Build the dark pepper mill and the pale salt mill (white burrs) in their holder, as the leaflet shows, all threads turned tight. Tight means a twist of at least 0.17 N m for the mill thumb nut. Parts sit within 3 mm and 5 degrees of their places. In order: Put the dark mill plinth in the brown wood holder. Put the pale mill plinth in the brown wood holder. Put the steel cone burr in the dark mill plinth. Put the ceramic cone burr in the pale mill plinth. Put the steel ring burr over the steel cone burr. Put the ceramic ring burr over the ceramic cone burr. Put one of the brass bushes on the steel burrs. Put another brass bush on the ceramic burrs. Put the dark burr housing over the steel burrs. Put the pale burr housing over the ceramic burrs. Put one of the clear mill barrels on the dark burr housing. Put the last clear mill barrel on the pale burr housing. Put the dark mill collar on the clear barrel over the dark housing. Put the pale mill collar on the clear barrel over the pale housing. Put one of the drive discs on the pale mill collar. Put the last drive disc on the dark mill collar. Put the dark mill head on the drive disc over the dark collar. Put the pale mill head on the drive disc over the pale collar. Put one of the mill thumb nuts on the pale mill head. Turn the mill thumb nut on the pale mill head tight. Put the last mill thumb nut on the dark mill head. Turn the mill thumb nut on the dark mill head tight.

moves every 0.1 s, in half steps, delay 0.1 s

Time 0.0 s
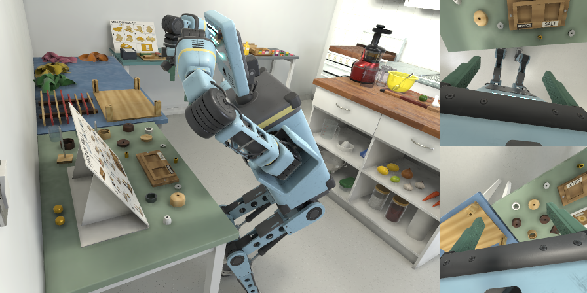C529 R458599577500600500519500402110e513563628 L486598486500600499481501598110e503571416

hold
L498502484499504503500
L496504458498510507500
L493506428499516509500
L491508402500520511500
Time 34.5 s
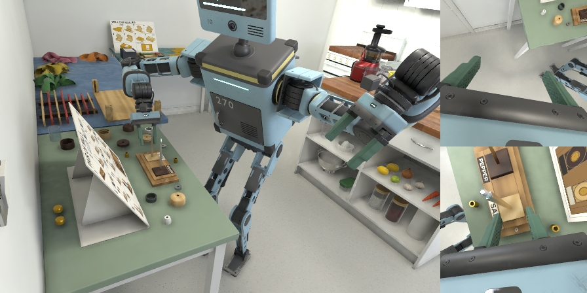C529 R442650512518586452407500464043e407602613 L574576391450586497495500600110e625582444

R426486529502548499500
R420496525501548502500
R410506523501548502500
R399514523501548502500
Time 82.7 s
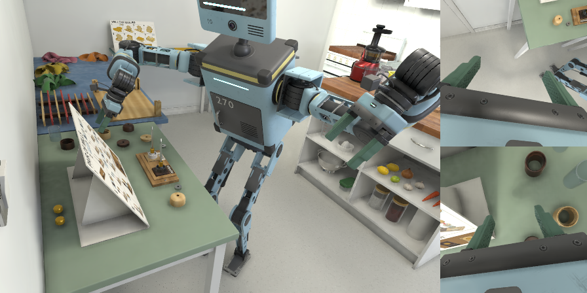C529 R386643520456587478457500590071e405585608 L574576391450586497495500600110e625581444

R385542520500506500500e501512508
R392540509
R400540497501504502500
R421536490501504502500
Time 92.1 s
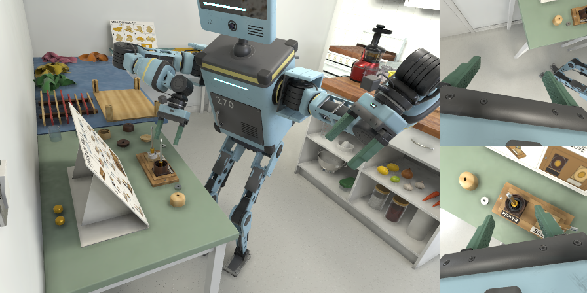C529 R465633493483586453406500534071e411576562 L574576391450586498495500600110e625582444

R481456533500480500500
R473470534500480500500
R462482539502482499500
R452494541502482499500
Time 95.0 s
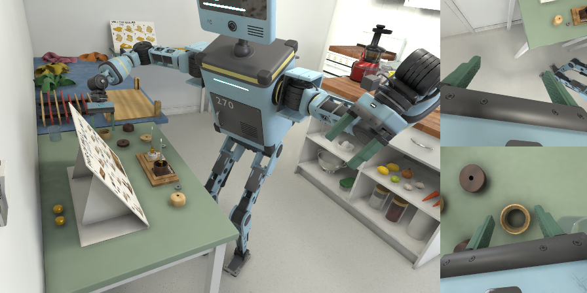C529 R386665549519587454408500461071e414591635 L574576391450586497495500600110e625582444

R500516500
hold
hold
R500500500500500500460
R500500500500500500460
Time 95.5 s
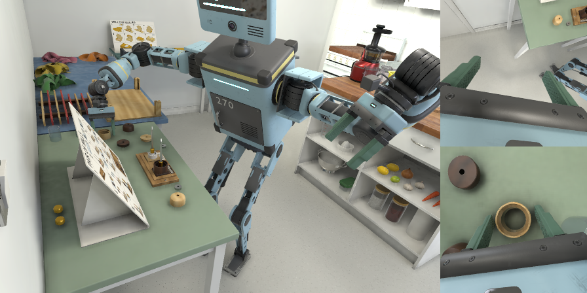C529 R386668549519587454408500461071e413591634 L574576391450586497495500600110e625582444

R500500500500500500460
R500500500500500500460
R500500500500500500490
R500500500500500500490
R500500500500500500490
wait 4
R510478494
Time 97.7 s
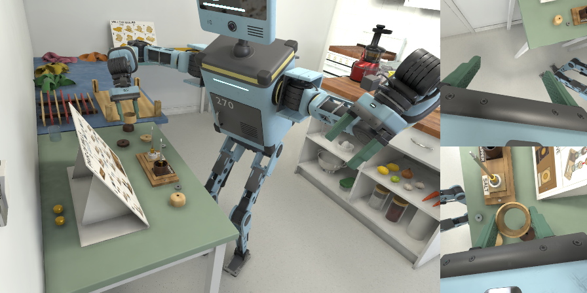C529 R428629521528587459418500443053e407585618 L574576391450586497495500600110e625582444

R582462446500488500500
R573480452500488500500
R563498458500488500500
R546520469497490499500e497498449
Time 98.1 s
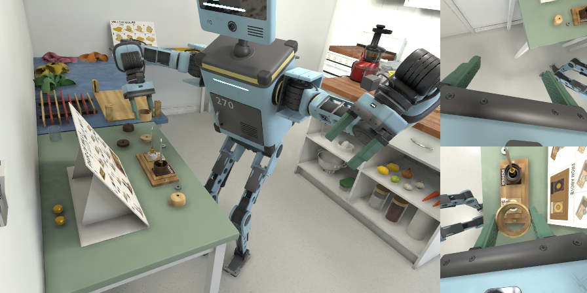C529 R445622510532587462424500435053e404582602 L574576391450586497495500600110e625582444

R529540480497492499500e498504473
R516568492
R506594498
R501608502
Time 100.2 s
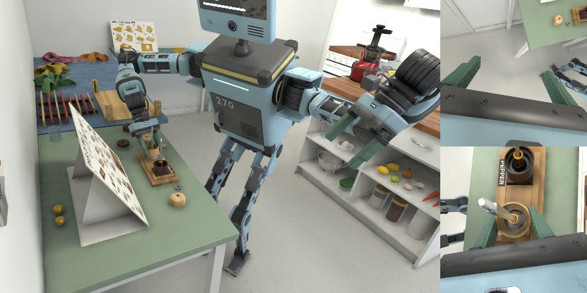C529 R450658506541579455427499432053e404597601 L574576391450586497495500600110e625582444

R500508500511500511500
R499506498507500508500
hold
hold
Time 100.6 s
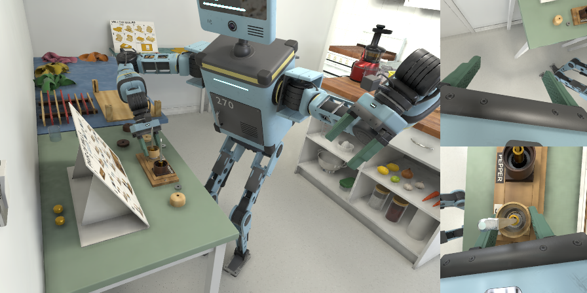C529 R451659505536584460427499432053e404596598 L574576391450586497495500600110e625582444

hold
R498506501503500503500
R496512501507500506500
R498512501507500506500
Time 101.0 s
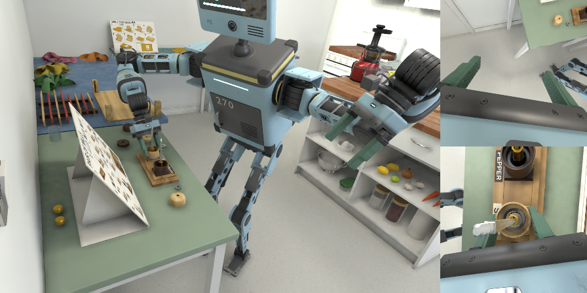C529 R450660506535586462427500432053e404596597 L574576391450586497495500600110e625582444

R500510500503500503513
R500506500
hold
hold
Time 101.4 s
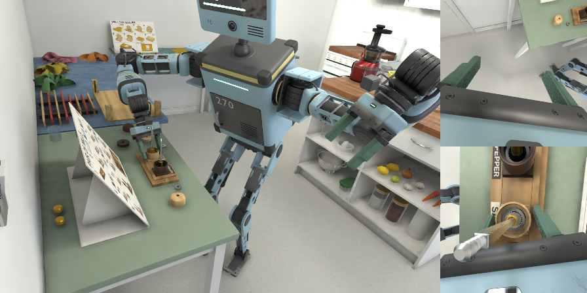C529 R450662506533587463427500432066e404596595 L574576391450586497495500600110e625582444

R500500500
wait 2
R487480511
R475462523
R462450530500504500500
R454452536500508500497
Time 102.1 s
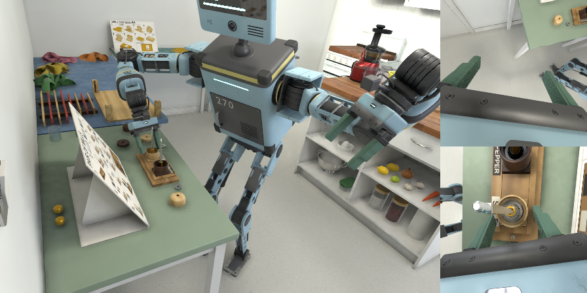C529 R445655510533587463426500433066e404593602 L574576391450586497495500600110e625582444

R446458537499512498500
R437466536500516500500
R428474535500518500500
R419482539500516500500
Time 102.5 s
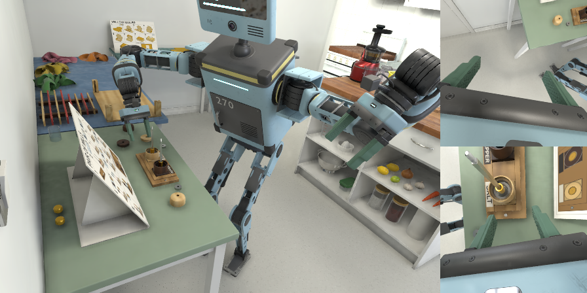C529 R432647518529587459419499442063e406591616 L574576391450586498495500600110e625582444

R409490541500516500500
R397498543502516499500
R389502546502518499500
R385502548500518500500
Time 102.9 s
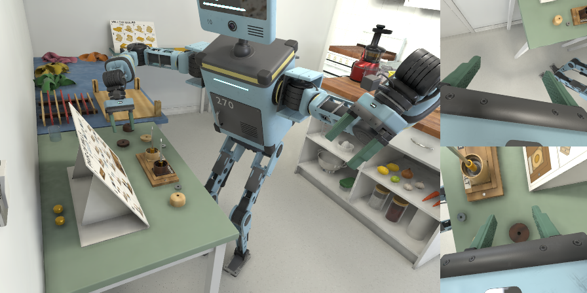C529 R410646527524587456412500452063e410590627 L574576391450586497495500600110e625582444

R385502548500516500500
R385502548500516500500
R385504546500518500500e501492508
R388502544500518500500
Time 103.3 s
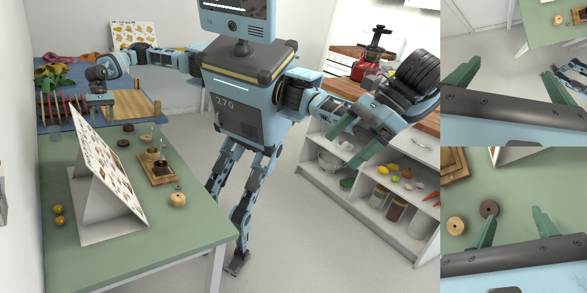C529 R385647537519586453407500464063e411589630 L574576391450586497495500600110e625582444

R390500543501516502500
R400504542501516502500
R420502532500514500500
R442502523500512500500
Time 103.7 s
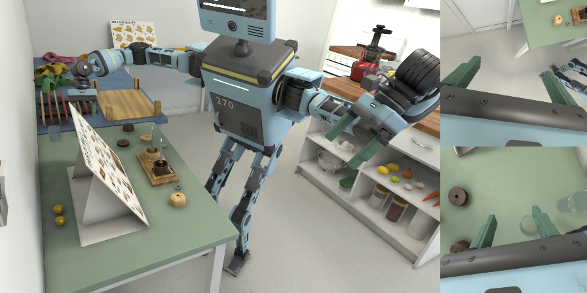C529 R364647546513586451403500475063e410589627 L574576391450586497495500600110e625582444

R470500512501508502500
R491500504
hold
hold
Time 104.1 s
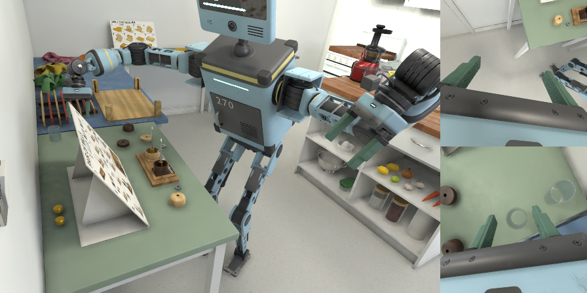C529 R360647547511587451402500478063e410590627 L574576391450586497495500600110e625582444

R500520500
R500542500
R500560500
R500566500
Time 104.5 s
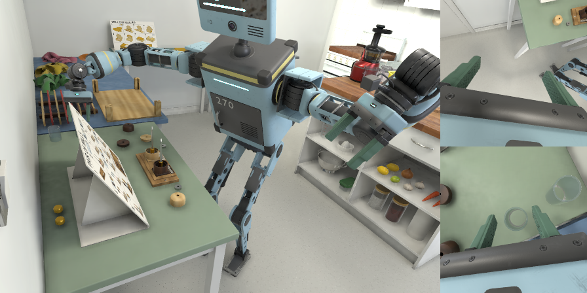C529 R360655547511587451402500478063e409591625 L574576391450586497495500600110e625582444

R500560500
R500544500
R500526500
R501512502
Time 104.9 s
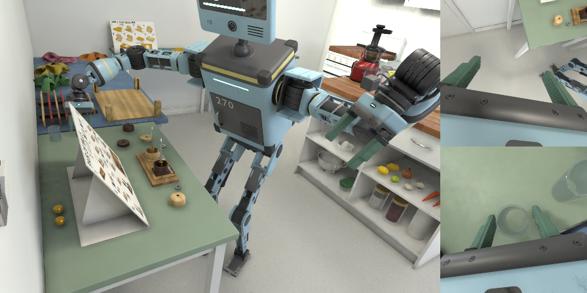C529 R360665547511587451402500478063e409594623 L574576391450586497495500600110e625582444

R500504500
hold
R500500500500500500460
R500500500500500500460
R500500500500500500460
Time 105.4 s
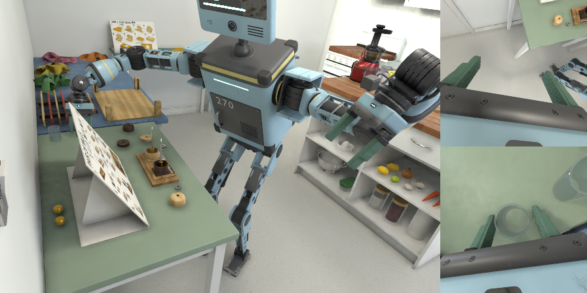C529 R360665547511587451402500478055e409594623 L574576391450586497495500600110e625582444

R500500500500500500460
R500500500500500500490
R500500500500500500490
R500500500500500500490
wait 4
R510480494
R524460484500502500500
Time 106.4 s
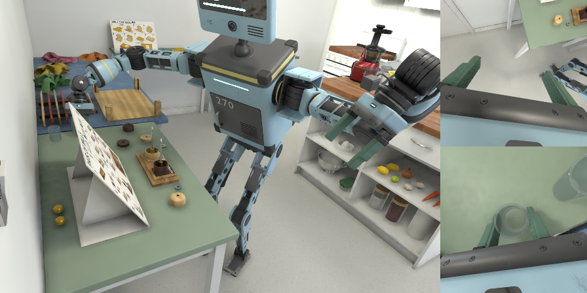C529 R360665547511587451402500478045e409594624 L574576391450586497495500600110e625582444

R548446468500506500500
R568446456500510500500
R584448445500512500500
R594450439500514500500
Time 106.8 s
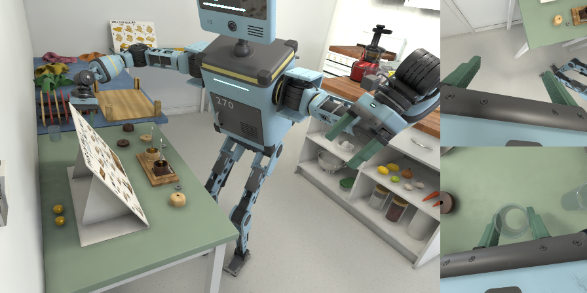C529 R372654540508587451401499483045e411591629 L574576391450586497495500600110e625582444

R597452436500516500500e497486499
R596452434500516500500e493484488
R598454433500514500500
R599454435502514499500
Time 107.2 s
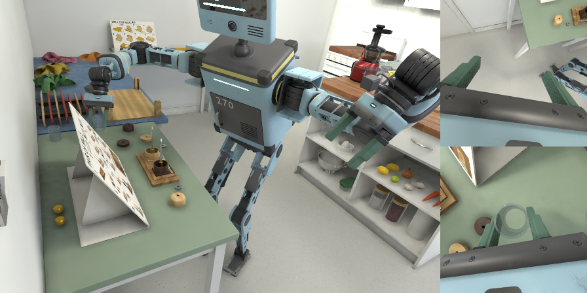C529 R393643526502587450400499494045e410588627 L574576391450586497495500600110e625582444

R597454436500516500500
R597452436500516500500
R599452435500516500500
R599452435500516500500e480474411
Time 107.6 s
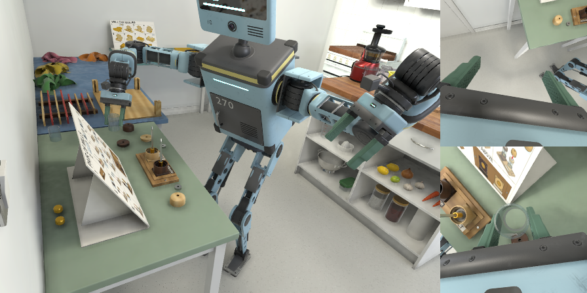C529 R414633512497587450400499505045e405585614 L574576391450586497495500600110e625582444

R597454436500516500500e485470398
R596456434499514498500e493468389
R600458432497514499500e503464378
R599464435498516501500e513462375
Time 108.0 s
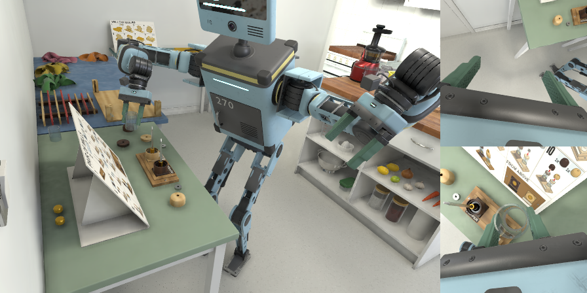C529 R436624498492587451401500515045e404578590 L574577391450586497495500600110e625582444

R592472440498516501500
R584488445500514500500
R566502455500512500500
R548522468500510500500
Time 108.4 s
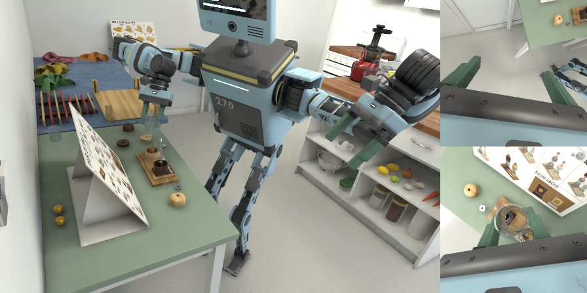C529 R455619486487587452403500526045e410573566 L574576391450586497495500600110e625582444

R526552483e511518463
R510576494e503534481
R504598500e501552487
R503606501e497560493
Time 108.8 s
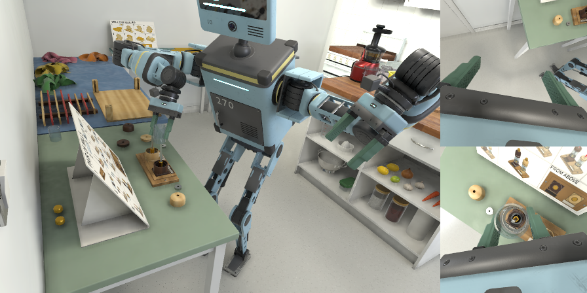C529 R460632482485587453404500529045e411580560 L574576391450586497495500600110e625582444

R501592502e502554493
R501564502e501540497
R500532500e503520497
R500512500e500508500
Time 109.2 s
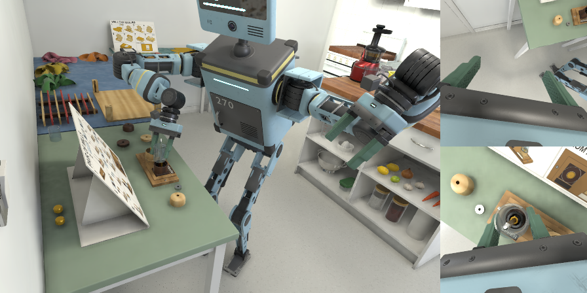C529 R461649483485587453404500529045e412589559 L574576391450586497495500600110e625582444

Re500498500
hold
hold
R503500501500502500500
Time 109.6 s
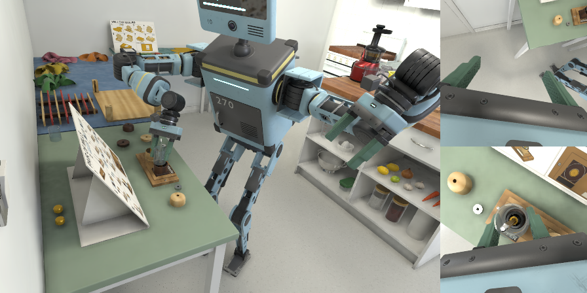C529 R461649482485587452404500529045e412589559 L574576391450586497495500600110e625582444

R505502502496502501500
R505502502485500506500
R503500501473500508500
R501502502479500506500
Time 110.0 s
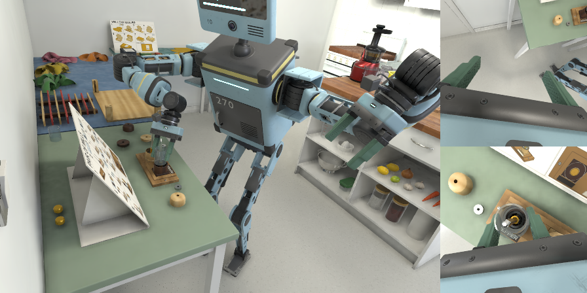C529 R461650483482583446405499530045e411591560 L574577391450586498495500600110e625582444

R501508502
R501506504
R502504506502500499500
R501504504506500498500
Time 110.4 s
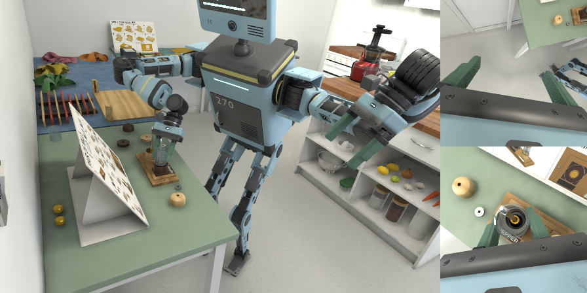C529 R462651483481579441405499530045e411593560 L574576391450586497495500600110e625582444

R500504500509500496500
R499506496516500496500
R498506494521500494500
R499504496515500494500
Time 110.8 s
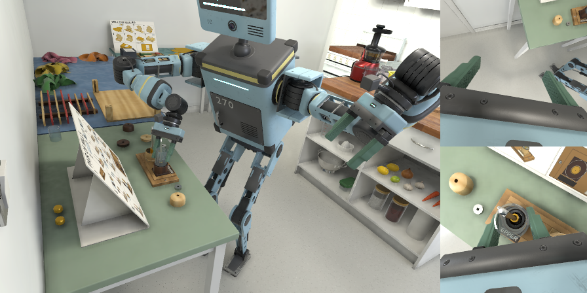C529 R462652483483584449405499530045e412592559 L574576391450586497495500600110e625582444

R499500498506500498500
Re502490495
hold
hold
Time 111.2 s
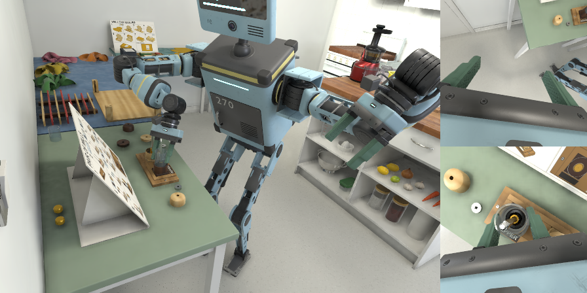C529 R461652483485587452405499530045e412590558 L574576391450586497495500600110e625582444

R500500500
hold
R500504500
R500504500500502500513
R500504500
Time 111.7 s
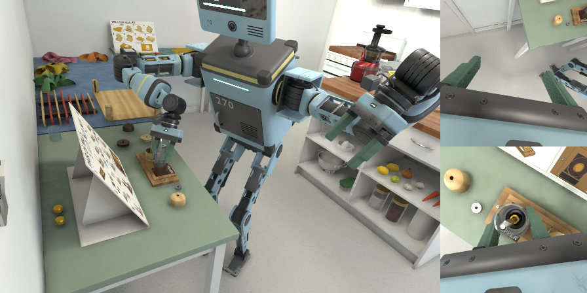C529 R462653483485587452405500530045e412590558 L574576391450586497495500600110e625582444

R500502500500500500500
hold
hold
hold
R503474512
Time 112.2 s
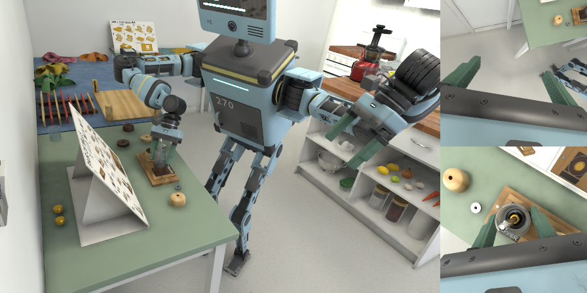C529 R462653483484587453405500530058e412591558 L574576391450586497495500600110e625582444

R507448523500500500505
R510426530
R510416535e490450523
R501422536e493450526
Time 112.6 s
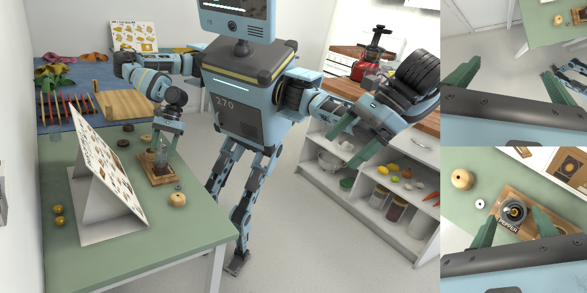C529 R463641488485587452405500530063e410583561 L574576391450586497495500600110e625582444

R494436535e490458534
R483450533
R471458531
R461470531
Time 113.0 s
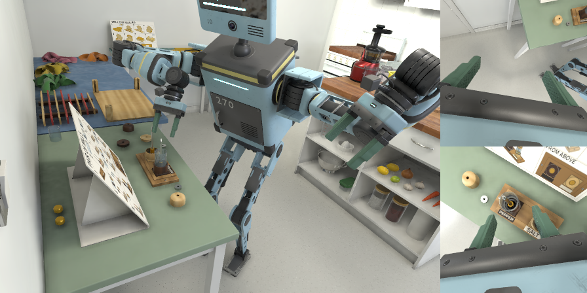C529 R461628496484587452405500530063e408576570 L574576391450586497495500600110e625582444

R451480528
R439494526
R429504526
R409516530e488520599
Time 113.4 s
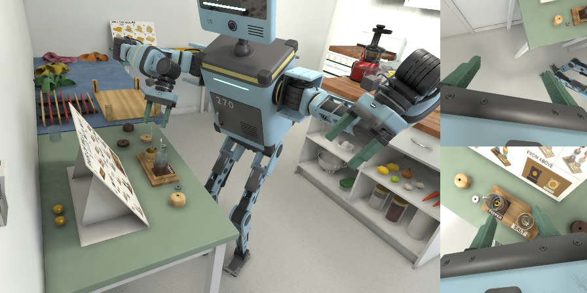C529 R449624502484586452405499530063e404577586 L574576391450586498495500600110e625582444

R392522532501500497500e495522607
R383526536e504524602
R381526536e509522598
R381528536e513520581
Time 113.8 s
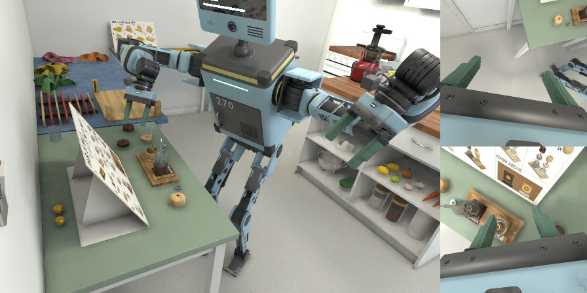C529 R426629508485587453405500530063e405582608 L574576391450586497495500600110e625582444

R380528535
R380530535
R378528533
R380526535500498500500
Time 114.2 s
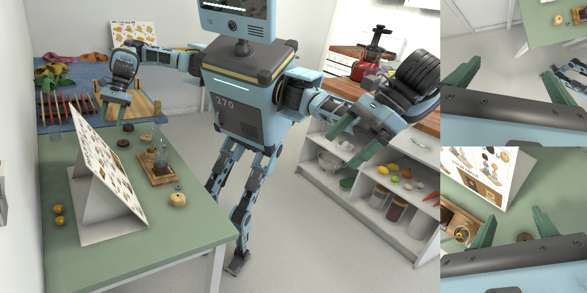C529 R399635516485587452405500530063e407586620 L574577391450586498495500600110e625582444

R380526535
R380526535
R382526534500500500500
R380526533e492498480
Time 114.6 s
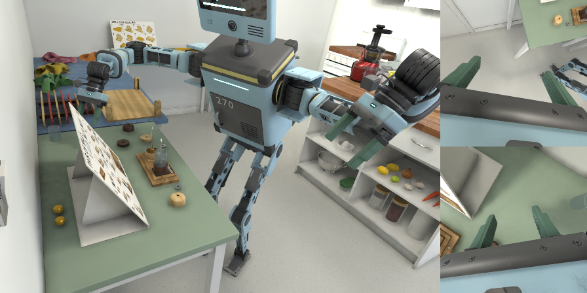C529 R373640523485587452405500530063e408588621 L574576391450586497495500600110e625582444

R380528533e489500468
R381524532
R392524532
R415520525
